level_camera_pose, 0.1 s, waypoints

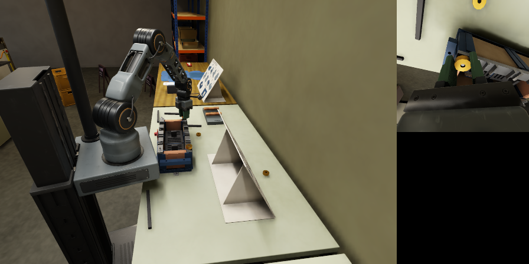R -73 542 1101, 1 100 0, 62 0 -79, 27. Base. Camera 682, 1 51 86, 100 -2 0
R482636525501600500562500421027 B500500500

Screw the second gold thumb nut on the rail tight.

R482635525501600501519500402000
